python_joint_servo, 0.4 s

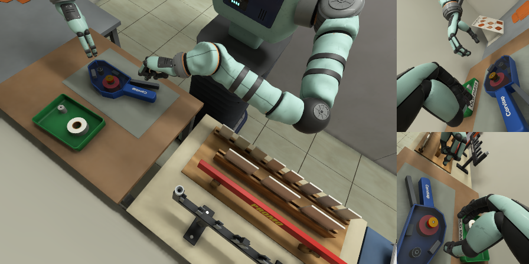R joints 80 87 -73 99 140 -62 -26, 508 -292 1002, 0 1 -100, 46 89 1, 44, tips 13 11 104, 20 68 105, 6 68 105. L joints 72 34 -63 110 52 -53 55, 473 -106 980, 22 -35 -91, -48 77 -42, 0, tips 18 -37 68, 15 -40 105, 5 -37 63. Torso joints 236. Base. Camera 764 195 1483, -43 -15 -89, -57 81 14
right.servo_j([1.393, 1.514, -1.273, 1.722, 2.446, -1.079, -0.455])
right.gripper.move(0.044)
right.move_thumb(0.013, 0.011, 0.104)
right.move_index(0.020, 0.068, 0.105)
right.move_middle(0.006, 0.068, 0.105)
left.servo_j([1.262, 0.600, -1.092, 1.924, 0.907, -0.923, 0.954])
left.gripper.move(0.000)
left.move_thumb(0.018, -0.037, 0.068)
left.move_index(0.015, -0.040, 0.105)
left.move_middle(0.005, -0.037, 0.063)
torso.move(0.236)
base.move(0.000, 0.000, 0.000)

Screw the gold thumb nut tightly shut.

finish()
